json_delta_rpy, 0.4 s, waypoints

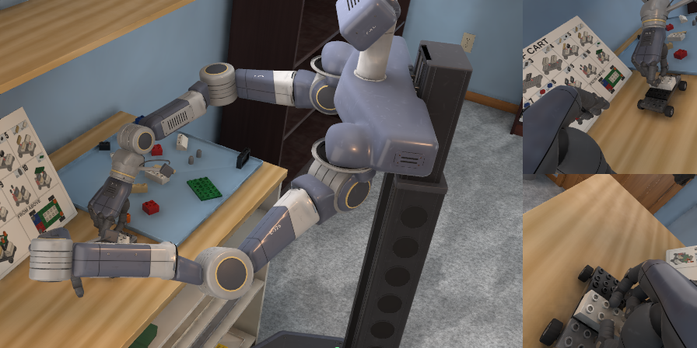R 559 85 56, 0 2 -100, 35 94 2, 8, tips 18 31 107, 18 62 108, 6 45 62, -10 44 56, -22 41 51. L 583 337 170, -11 -34 -94, -50 83 -24, 96, tips 15 12 123, 21 -106 124, 4 -106 125, -13 -107 122, -28 -104 102. Base. Camera 258 1388 1098, -1 -85 -53, -99 -5 11

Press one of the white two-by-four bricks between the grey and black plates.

{"right": {"position": {"x": 0.0, "y": -0.5, "z": 0.3}, "grip": 0.00, "thumb": {"thumb_x": 0.0, "thumb_y": 3.5, "thumb_z": -2.1}, "index": {"index_x": 1.0, "index_y": -5.0, "index_z": -1.9}, "middle": {"middle_x": 0.0, "middle_y": -0.6, "middle_z": 1.5}, "ring": {"ring_x": 0.0, "ring_y": -0.7, "ring_z": 1.2}, "little": {"little_x": 1.0, "little_y": 0.0, "little_z": 1.0}}, "left": {"position": {"x": 0.0, "y": -0.3, "z": 0.3}}}
